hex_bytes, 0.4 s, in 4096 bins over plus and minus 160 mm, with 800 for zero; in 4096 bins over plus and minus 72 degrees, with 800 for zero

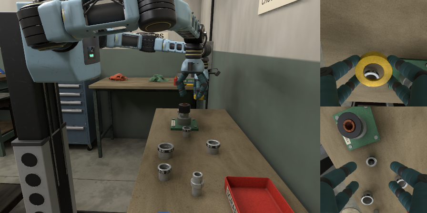R 125 177 811, 0 100 -1, 93 0 -38, 52, tips 19 -34 131, 19 34 131, -19 34 131, -19 -34 131. L 198 236 1024, -1 100 -1, -1 -1 -100, 41, tips 19 28 130, 19 -29 131, -19 -29 131, -19 29 131. Base. Camera 351, 0 27 96, 100 0 0

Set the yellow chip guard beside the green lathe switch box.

A8A5CE9A47F87FEC188808008008008008008008008008008008008009186B3B3D7FB8026A8C31800800800800800800800800800800800800800800800
